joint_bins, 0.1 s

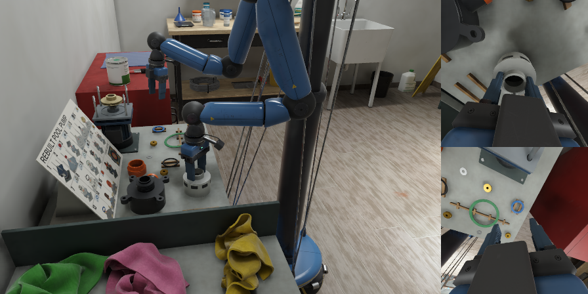R joints -5 8 106 1 -110 -46, 489 -175 193, 8 2 -100, 78 -63 5, 63. L joints 3 -31 119 0 -89 -31, 242 224 72, -1 0 -100, -46 -89 1, 49. Torso joints 768. Base. Camera 49 1148 724, 10 -86 -50, -99 -12 1

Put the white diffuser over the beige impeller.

128 128 128 128 128 128 171 125 130 139 128 115 131 110 128 128 128 128
